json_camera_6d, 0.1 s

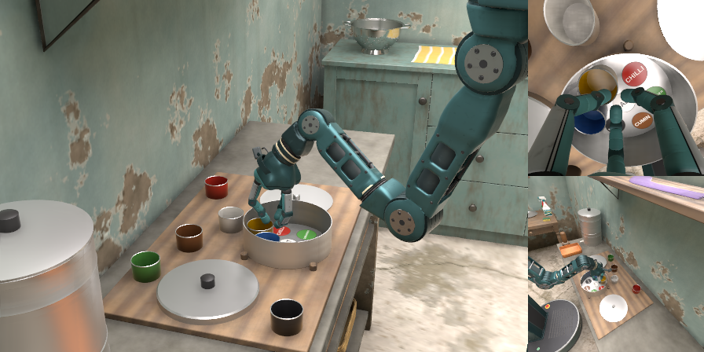R 23 93 1421, -6 87 49, 100 5 2, 17, tips 0 -17 152, 14 8 152, -14 8 152. Base. Camera 758, -1 -91 -42
{"arm": {"position": [0.023, 0.093, 1.421], "rotation": [0.010, -0.487, 0.873, 0.998, 0.054, 0.018], "gripper": 0.017, "thumb": [0.000, -0.017, 0.152], "index": [0.014, 0.008, 0.152], "middle": [-0.014, 0.008, 0.152]}, "base": [0.000, 0.000, 0.000]}

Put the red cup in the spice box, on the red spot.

{"arm": {"position": [0.016, 0.061, 1.417], "rotation": [-0.087, -0.547, 0.833, 0.995, -0.005, 0.101], "gripper": 0.017, "thumb": [0.000, -0.018, 0.152], "index": [0.014, 0.008, 0.152], "middle": [-0.015, 0.008, 0.152]}, "base": [0.000, 0.000, 0.000]}
